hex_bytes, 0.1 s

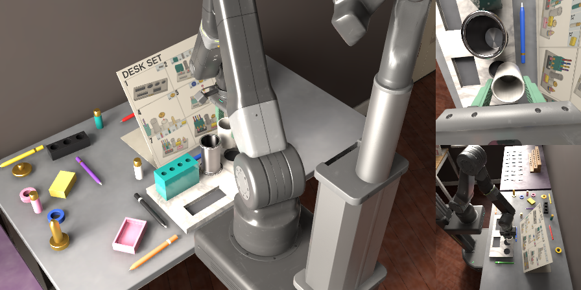R 11 1017 1200, -2 100 1, -63 -2 78, 55. Base. Camera 1926, -1 67 74, 100 2 0

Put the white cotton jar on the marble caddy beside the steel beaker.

7EE7B383B800800800965800800800
